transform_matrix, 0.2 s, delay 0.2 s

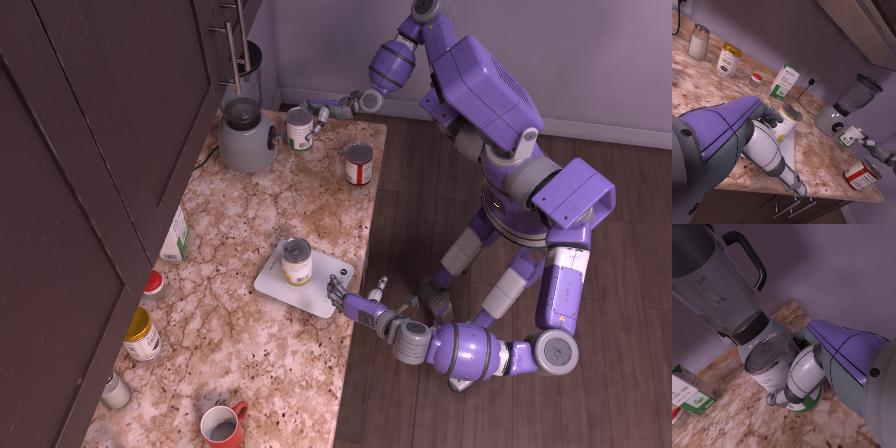R 321 -523 111, 92 13 -37, 14 -99 1, 67, tips 15 5 125, 20 86 125, 3 88 125, -13 88 122. L 495 -2 147, -53 -75 -39, -82 57 0, 96, tips 15 13 123, 21 -106 124, 4 -106 126, -13 -107 122. Camera 963 569 1377, -34 -48 -81, -82 58 0
right matrix: 0.368 0.143 0.919 0.321 0.058 -0.990 0.131 -0.523 0.928 0.005 -0.373 0.111; gripper: 0.067; thumb: 0.015 0.005 0.125; index: 0.020 0.086 0.125; middle: 0.003 0.088 0.125; ring: -0.013 0.088 0.122
left matrix: -0.223 -0.818 -0.530 0.495 -0.321 0.575 -0.753 -0.002 0.920 0.002 -0.391 0.147; gripper: 0.096; thumb: 0.015 0.013 0.123; index: 0.021 -0.106 0.124; middle: 0.004 -0.106 0.126; ring: -0.013 -0.107 0.122

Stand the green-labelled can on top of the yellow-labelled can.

right matrix: 0.346 0.386 0.855 0.341 0.147 -0.922 0.357 -0.483 0.927 0.002 -0.376 0.198; gripper: 0.052; thumb: 0.018 0.049 0.116; index: 0.020 0.062 0.122; middle: 0.004 0.074 0.123; ring: -0.012 0.081 0.122
left matrix: -0.223 -0.819 -0.529 0.495 -0.321 0.574 -0.753 -0.002 0.921 0.002 -0.391 0.147; index: 0.021 -0.106 0.125
